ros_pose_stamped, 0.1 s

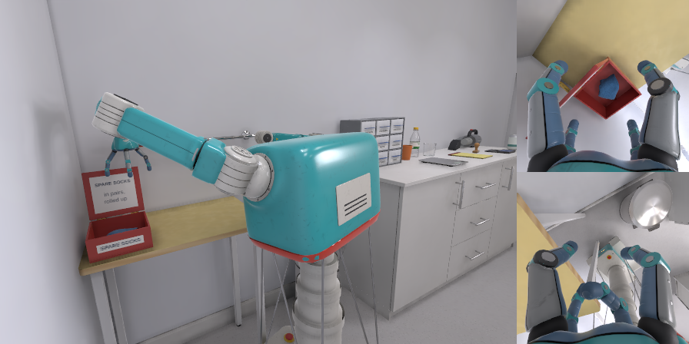R 432 -194 97, 0 0 -100, -100 -7 0, 22, tips 0 -53 124, 41 0 123, 0 -17 79, -41 0 123. L 559 367 240, 1 0 -100, -25 -97 0, 121, tips 0 67 123, 67 0 123, 0 -67 124, -68 0 123. Base. Camera -426 644 418, 72 -66 -22, -69 -73 -4
right_pose: {position: {x: 0.4317, y: -0.1945, z: 0.0967}, orientation: {x: 0.733, y: -0.681, z: 0.000, w: 0.000}}
right_gripper: {position: 0.0223}
right_thumb: {thumb_x: 0.0000, thumb_y: -0.0531, thumb_z: 0.1235}
right_index: {index_x: 0.0411, index_y: 0.0000, index_z: 0.1232}
right_middle: {middle_x: 0.0000, middle_y: -0.0174, middle_z: 0.0791}
right_ring: {ring_x: -0.0410, ring_y: 0.0000, ring_z: 0.1235}
left_pose: {position: {x: 0.5594, y: 0.3673, z: 0.2396}, orientation: {x: 0.992, y: -0.127, z: 0.004, w: 0.001}}
left_gripper: {position: 0.1211}
left_thumb: {thumb_x: 0.0000, thumb_y: 0.0672, thumb_z: 0.1234}
left_index: {index_x: 0.0672, index_y: 0.0000, index_z: 0.1235}
left_middle: {middle_x: 0.0000, middle_y: -0.0673, middle_z: 0.1236}
left_ring: {ring_x: -0.0675, ring_y: 0.0000, ring_z: 0.1234}
base: {forward: 0.0000, left: 0.0000, turn_left: 0.000}

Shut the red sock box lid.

right_thumb: {thumb_x: 0.0000, thumb_y: -0.0530, thumb_z: 0.1235}
right_index: {index_x: 0.0410, index_y: 0.0000, index_z: 0.1233}
right_middle: {middle_x: 0.0000, middle_y: -0.0177, middle_z: 0.0789}
right_ring: {ring_x: -0.0413, ring_y: 0.0000, ring_z: 0.1235}
left_pose: {position: {x: 0.5333, y: 0.3739, z: 0.2253}, orientation: {x: 0.992, y: -0.127, z: 0.005, w: 0.002}}
left_gripper: {position: 0.1214}
left_thumb: {thumb_x: 0.0000, thumb_y: 0.0672, thumb_z: 0.1230}
left_index: {index_x: 0.0670, index_y: 0.0000, index_z: 0.1233}
left_middle: {middle_x: 0.0000, middle_y: -0.0670, middle_z: 0.1235}
left_ring: {ring_x: -0.0678, ring_y: 0.0000, ring_z: 0.1233}
